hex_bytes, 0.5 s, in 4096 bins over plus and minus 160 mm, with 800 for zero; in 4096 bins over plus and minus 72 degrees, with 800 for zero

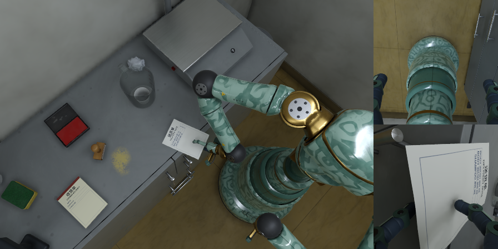R 46 1020 243, -70 64 31, -59 -77 27, 33, tips 0 -22 96, 0 22 97. L 231 989 -32, 0 100 0, -69 0 72, 83, tips 0 50 96, 0 -49 97. Camera 1015, 0 95 30, 100 0 0

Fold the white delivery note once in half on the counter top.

80281F825800800800CF38008578008007A5801800800800800800800000800800800800800800
